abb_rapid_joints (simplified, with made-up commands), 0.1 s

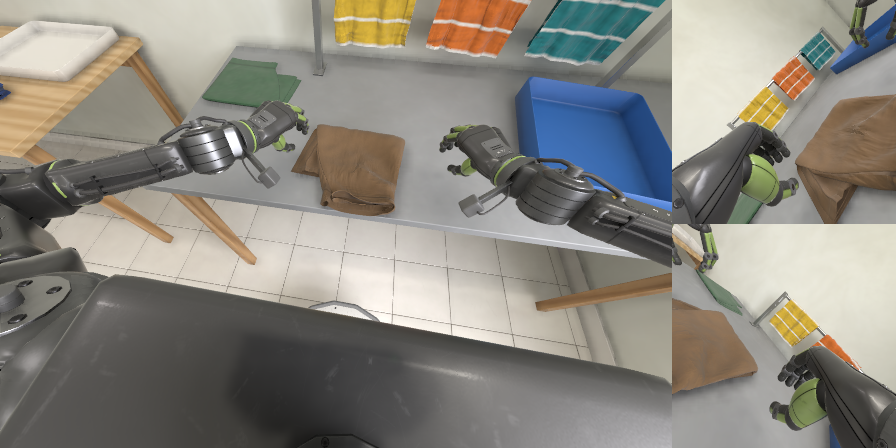R joints 77 69 -93 130 10 -39 69, 494 -174 124, 52 13 -84, 73 45 52, 31, tips 15 24 124, 21 70 125, 4 70 126, -13 70 122, -28 72 110. L joints 55 68 -67 130 17 -42 54, 494 178 125, 53 -12 -84, -72 46 -52, 31, tips 15 -24 125, 21 -70 125, 4 -70 125, -12 -70 122, -28 -73 109. Torso joints 336. Base. Head 10 62. Camera 85 11 505, 46 8 -88, 17 -98 0
T_ROB_R: MoveAbsJ [77.3,68.6,-93.0,129.9,9.9,-39.5,68.5], v10, fine, tool0;
T_ROB_R: g_MoveTo 30.6;
T_ROB_R: Set_thumb [14.6,24.1,124.5];
T_ROB_R: Set_index [20.8,69.5,125.2];
T_ROB_R: Set_middle [4.0,69.9,125.6];
T_ROB_R: Set_ring [-12.7,70.2,121.7];
T_ROB_R: Set_little [-27.6,72.2,109.6];
T_ROB_L: MoveAbsJ [54.9,67.5,-67.2,130.0,16.9,-41.6,54.1], v10, fine, tool0;
T_ROB_L: g_MoveTo 31.0;
T_ROB_L: Set_thumb [14.6,-23.7,124.7];
T_ROB_L: Set_index [20.9,-69.7,125.2];
T_ROB_L: Set_middle [3.8,-69.7,125.4];
T_ROB_L: Set_ring [-12.4,-70.1,121.9];
T_ROB_L: Set_little [-27.9,-72.8,109.3];
Set_torso [335.6];
Set_base [0.0,0.0,0.0];
Set_head [10.0,61.9];

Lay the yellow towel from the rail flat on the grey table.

T_ROB_R: MoveAbsJ [87.8,68.2,-98.0,124.2,24.5,-34.1,61.2], v500, fine, tool0;
T_ROB_R: g_MoveTo 30.2;
T_ROB_R: Set_thumb [14.7,24.1,124.4];
T_ROB_R: Set_index [20.8,69.6,125.2];
T_ROB_R: Set_middle [4.0,70.0,125.6];
T_ROB_R: Set_ring [-12.7,70.3,121.7];
T_ROB_R: Set_little [-27.6,72.4,109.6];
T_ROB_L: MoveAbsJ [62.9,68.3,-69.1,124.1,32.2,-38.0,45.1], v400, fine, tool0;
T_ROB_L: g_MoveTo 31.1;
T_ROB_L: Set_thumb [14.7,-24.2,124.7];
T_ROB_L: Set_index [20.9,-69.8,125.2];
T_ROB_L: Set_middle [3.8,-69.8,125.3];
T_ROB_L: Set_ring [-12.4,-70.2,121.9];
T_ROB_L: Set_little [-27.9,-72.9,109.3];
Set_torso [334.3];
